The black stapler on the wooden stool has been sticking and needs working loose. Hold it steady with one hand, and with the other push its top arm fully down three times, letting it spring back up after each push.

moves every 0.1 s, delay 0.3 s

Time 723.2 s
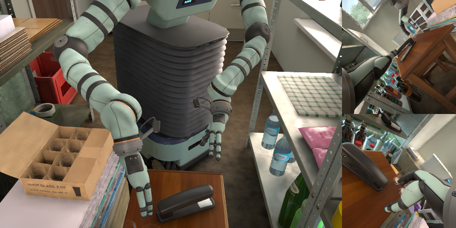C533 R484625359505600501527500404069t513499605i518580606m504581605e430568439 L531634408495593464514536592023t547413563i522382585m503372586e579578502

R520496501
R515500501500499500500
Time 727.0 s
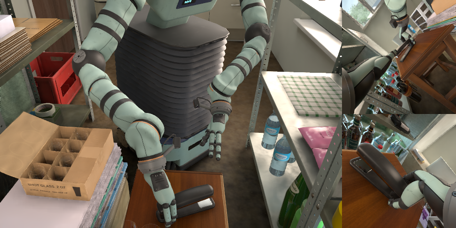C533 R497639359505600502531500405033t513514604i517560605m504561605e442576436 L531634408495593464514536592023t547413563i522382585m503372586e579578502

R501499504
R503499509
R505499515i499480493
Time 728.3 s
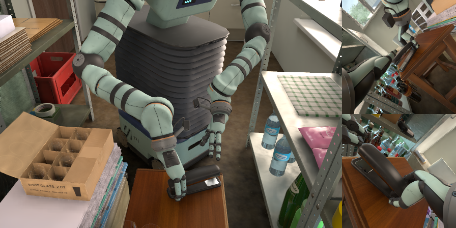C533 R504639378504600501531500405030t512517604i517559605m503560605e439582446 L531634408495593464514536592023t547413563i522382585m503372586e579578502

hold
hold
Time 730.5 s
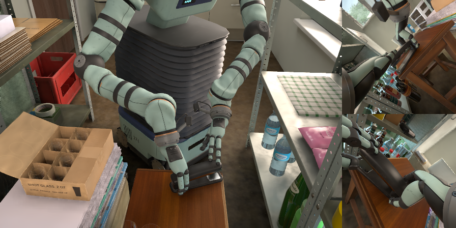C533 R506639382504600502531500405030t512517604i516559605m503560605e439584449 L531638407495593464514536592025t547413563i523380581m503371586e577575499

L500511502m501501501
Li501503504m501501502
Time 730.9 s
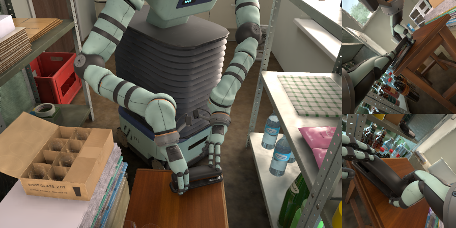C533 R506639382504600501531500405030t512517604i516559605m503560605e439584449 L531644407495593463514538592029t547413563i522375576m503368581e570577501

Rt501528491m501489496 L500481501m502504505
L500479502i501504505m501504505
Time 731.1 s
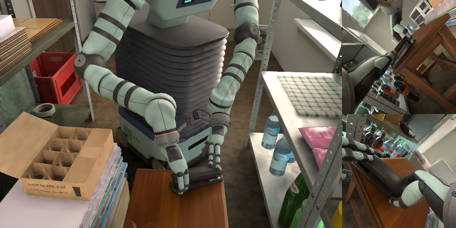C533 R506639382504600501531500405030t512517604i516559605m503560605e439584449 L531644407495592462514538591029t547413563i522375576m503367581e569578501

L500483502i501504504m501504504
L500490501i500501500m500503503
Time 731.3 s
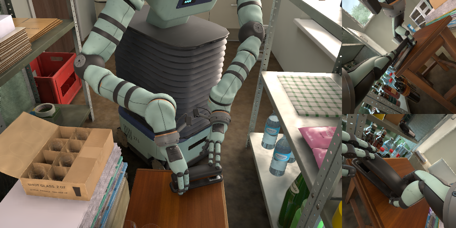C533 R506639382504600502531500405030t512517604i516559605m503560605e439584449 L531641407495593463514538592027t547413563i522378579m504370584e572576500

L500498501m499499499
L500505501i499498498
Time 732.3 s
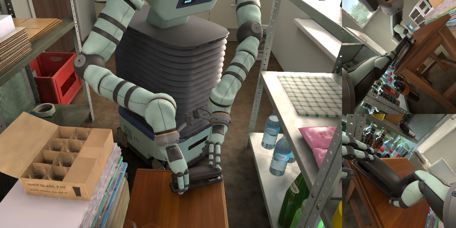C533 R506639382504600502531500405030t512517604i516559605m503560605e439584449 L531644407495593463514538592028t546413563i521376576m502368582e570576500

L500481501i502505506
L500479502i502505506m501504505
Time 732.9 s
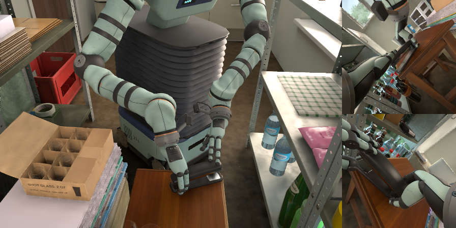C533 R506639381504600502531500405030t512517604i516559605m503560605e439584449 L532637407495593463514537592024t546413563i524381582m504372587e577574499

Lm499498498
hold
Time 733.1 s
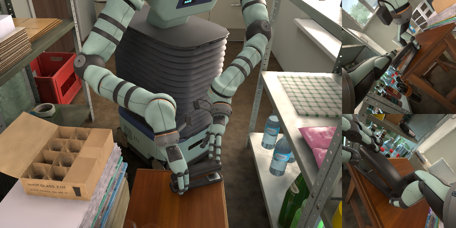C533 R506639382504600502531500405030t512517604i516559605m503560605e439584449 L531635407495593464514536592023t546413563i523382584m505373588e578575499

Li500499499
R498500498 L500496502i500499498
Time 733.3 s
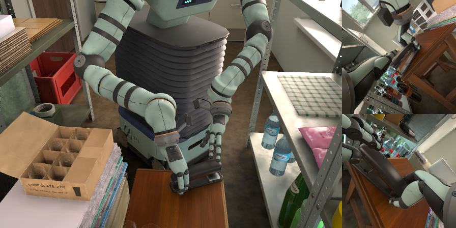C533 R506639382504600502531500405030t512517604i516559605m503560605e439584449 L531635407495593464514536592025t546413563i523380582m504371586e579575499

R494500494 L499493503m500500499
R490500488 L497490505500499500500
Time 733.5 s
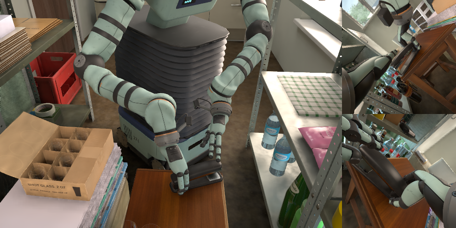C533 R506639382504600502531500405030t512517604i516559605m503560605e439584449 L531635407495593464514536592025t546413563i523379582m504371586e579575499

R487500484 L496490508500497500500i500499499m500500499
R485500481 L494490511500496500500m500501500e506498499
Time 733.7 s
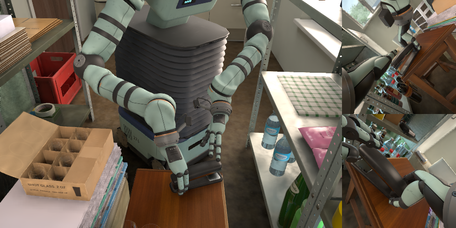C533 R505639381505600502531500405030t512517604i517559605m503559605e438583449 L531634407495593464514536592025t546413563i523379581m504372587e579574499

R483500480 L493491513500496500500m500497497e505498499
R482500479 L493492514500497500500i500499498
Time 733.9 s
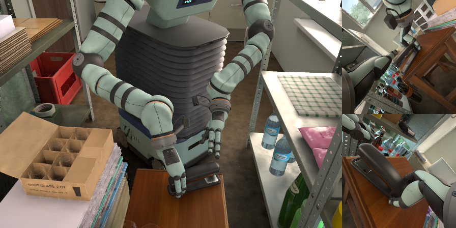C533 R503639378505600502531501405030t512517604i517559605m503559605e438582448 L531632408496593464513536592023t546413563i523380583m504373589e580574499

R483499479 L492493514500496500500
R485500481 L493494513500496500500m500500499
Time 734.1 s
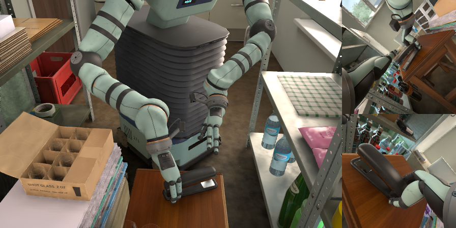C533 R500639374505600502531501405030t512516604i517559605m503559605e437580446 L529630411497593464510536593023t546413563i523379581m504375591e582574499

R487500484 L494495511500497500500i500499499m500500499
R490500489 L495496508500498500500
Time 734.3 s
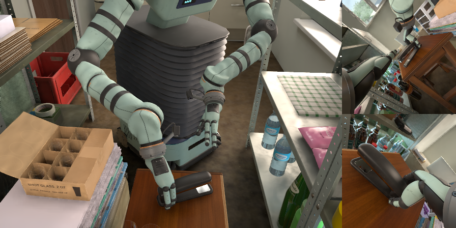C533 R496639369505600502531501405030t512516604i517559605m503559605e437578443 L528629414498593463508537593024t546413563i523379582m504372588e583574499

R493500492 L497497505m500501500
R496500496 L498498503i500498498m500497496
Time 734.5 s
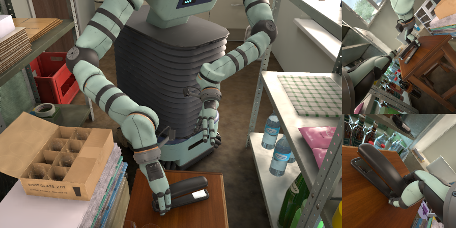C533 R494639365505600502531501405030t513516604i517559605m503559605e437576441 L526628416499593463505537593023t546413563i523380583m504373588e583575500

Ri500481494
hold
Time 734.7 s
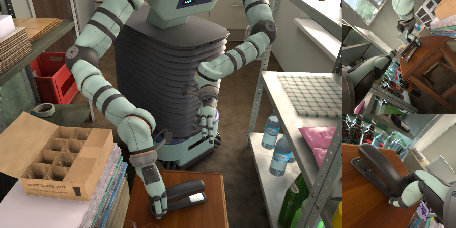C533 R492639363505600502531501405030t513516604i517559605m503559605e437575440 L525627418499593463504537593023t546413563i523379582m504374590e583575500

hold
hold
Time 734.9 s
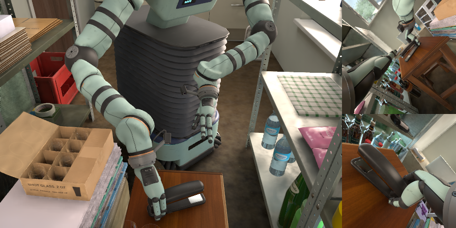C533 R492639363505600502531501405030t513516604i517559605m503559605e437575439 L525627418499593463504537593023t546413563i523379581m504375591e583575500

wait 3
R499499500t499515497i500490498m500495499
Rt500501500i500499500m500499500
R499498500t500499500i500501500m500501500
Rt500499500i500501500m500502500
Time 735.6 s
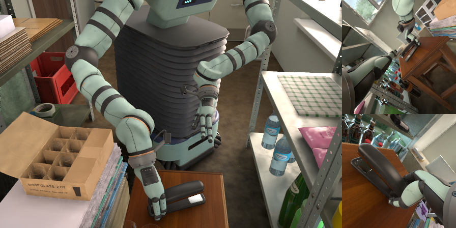C533 R491639363505600502531501405030t513516604i517558605m503559605e437575439 L525627418499593463504537593024t546413563i523379581m504374589e583575500

R499496501t500499500i500502500m500502500
R499494501t499498500i500503500m500503500
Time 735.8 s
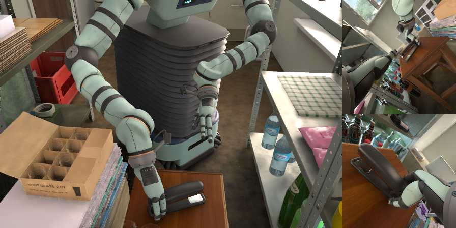C533 R491639363505600502531501405032t513515604i517559606m503560605e437575439 L525627418499593464504536593024t546413563i523379581m504374589e583575500

R500486501t499494500i500509500m500508500
R500477501t500490500i500513500m500513500 L501499501
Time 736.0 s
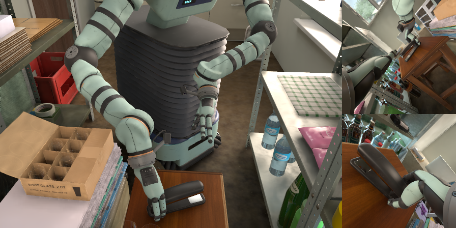C533 R491639362505600502531500405034t513513605i517560606m503561605e436575439 L525627418499593464504536593024t546413563i523379581m504374589e583575500

R499467502t500486500i500516500m500516500
R498460504t500484499i500517499m500518499
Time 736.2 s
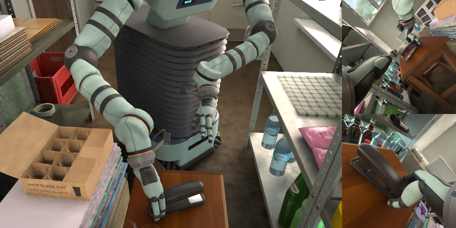C533 R491638362505600502531500405036t513513605i518562606m503562605e436574440 L525627418499593464504536593024t546413563i523379581m504374589e583575500

R495458507t500485499i500514499m500516500
R492459511i500509499
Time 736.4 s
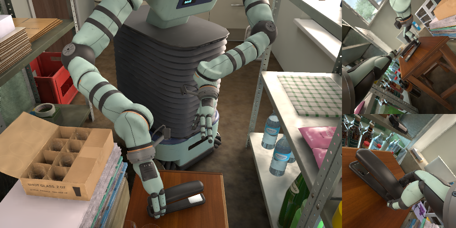C533 R491633362505600501531500405048t513508605i518569606m503569606e434572439 L525627418499593463504536593024t546413563i523379581m504374589e583575500

R488462515t500495499i500504499
R486465518
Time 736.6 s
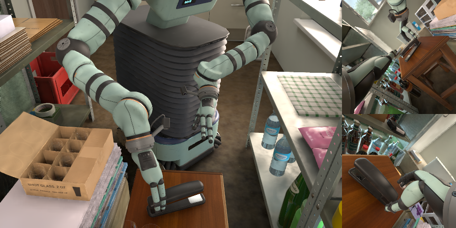C533 R491625363505600501531500405068t513499605i518580606m503580606e431568439 L525627418499593463504537593024t546413563i523379581m504374589e583575500

R487473516
R490481512
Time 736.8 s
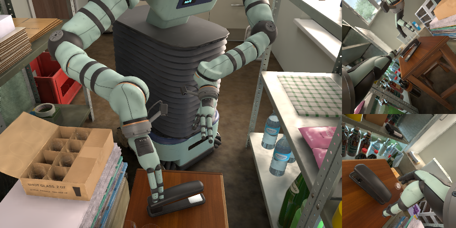C533 R489616365505600501531500405081t513491603i518588605m503589606e427563439 L525627418499593463504537593024t546413563i523379581m504374589e583575500

R495489507
hold
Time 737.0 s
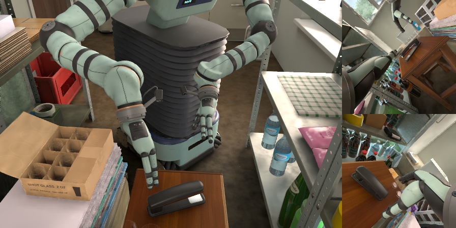C533 R486609369505600501531500405081t513489603i518587605m503590606e422558441 L525627418499593463504537593024t546413563i523379581m504374589e583575500

hold
hold
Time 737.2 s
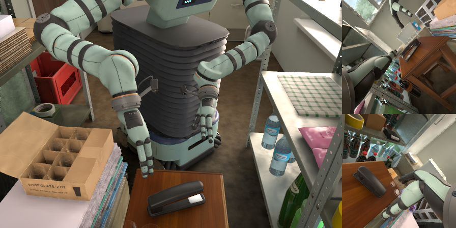C533 R484605371505600501531500405081t513489603i518587605m503590606e419555443 L525627418499593463504537593024t546413563i523379581m504374589e583575501

hold
hold
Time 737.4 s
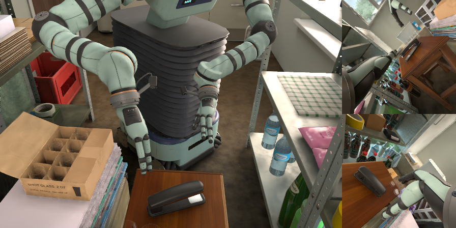C533 R483604372505600501531500405081t513489603i518587605m503590606e418554443 L525627418499593464504536593024t546413563i523379581m504374589e583575500

hold
hold
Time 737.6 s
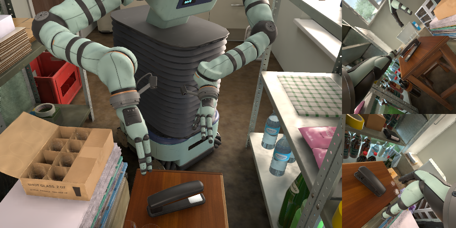C533 R483604372505600502531500405081t513489603i518587605m503590606e418554443 L525627418499593464504536593024t546413563i523379581m504374589e583575500

hold
hold
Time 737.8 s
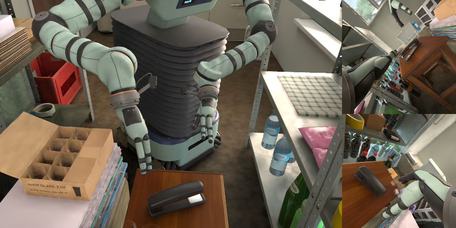C533 R483604372505600502531500405081t513489603i518587605m503590606e418554443 L525627418499593464504536593024t546413563i523379581m504374589e583575500

hold
hold
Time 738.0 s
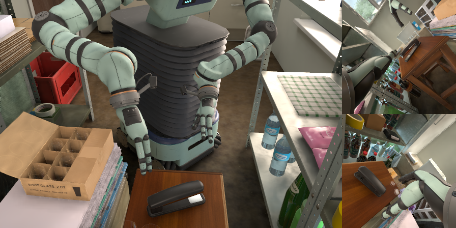C533 R483604372505600502531500405081t513489603i518587605m503590606e418554443 L525627418499593464504536593024t546413563i523379581m504374589e583575500

hold
hold
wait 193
done
